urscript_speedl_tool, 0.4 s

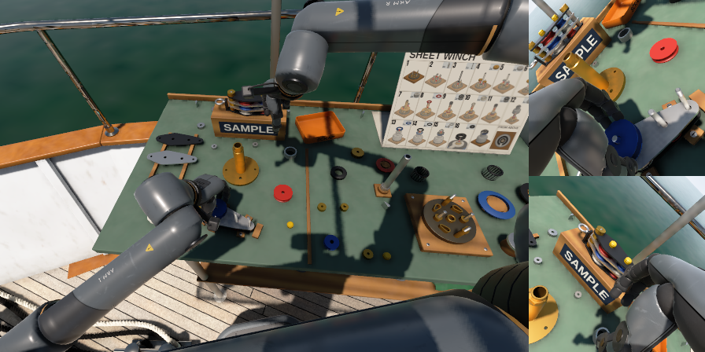R 23 399 469, 0 100 0, -18 0 98, 47, tips 17 14 124, 26 78 125, 6 78 125, -13 40 66. L -124 546 297, -3 100 -1, -36 -2 -93, 48, tips 17 -14 124, 26 -78 125, 6 -79 125, -13 -42 57. Base. Head -10 54. Camera 609, 0 81 59, 100 0 0

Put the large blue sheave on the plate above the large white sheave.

speedl(in_tool([0.000, 0.000, 0.000, 0.00, 0.00, 0.00]), a=5) # right
rq_move(128) # right
set_thumb([0.000, 0.000, 0.000]) # right
set_index([0.000, 0.000, 0.000]) # right
set_middle([0.000, 0.000, 0.000]) # right
set_ring([0.000, 0.000, 0.000]) # right
speedl(in_tool([0.001, -0.001, 0.053, 0.00, 0.00, 0.00]), a=5) # left
rq_move(166) # left
set_thumb([0.000, 0.000, 0.000]) # left
set_index([0.000, 0.000, 0.000]) # left
set_middle([0.000, 0.000, 0.000]) # left
set_ring([0.000, 0.000, 0.000]) # left
set_base([0.000, 0.000, 0.000])
set_head([0.00, 0.00])
